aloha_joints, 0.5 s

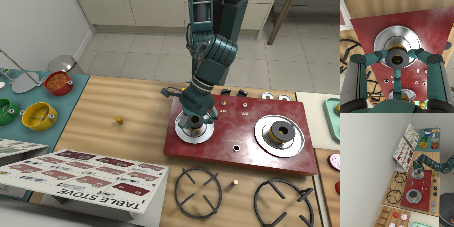R joints -44 28 105 -30 -102 -146, 442 280 120, 0 0 -100, -100 7 0, 54, tips 0 -35 152, 31 18 152, -30 17 152. Torso joints 709. Base. Camera 680 435 654, -33 -38 -87, -65 75 -8
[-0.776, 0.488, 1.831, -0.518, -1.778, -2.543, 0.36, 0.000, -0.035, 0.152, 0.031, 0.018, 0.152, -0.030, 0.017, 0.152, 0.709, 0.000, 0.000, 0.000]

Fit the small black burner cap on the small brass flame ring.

[-0.775, 0.469, 1.817, -0.514, -1.747, -2.526, 0.27, 0.000, -0.022, 0.148, 0.017, 0.008, 0.148, -0.016, 0.006, 0.147, 0.709, 0.000, 0.000, 0.000]
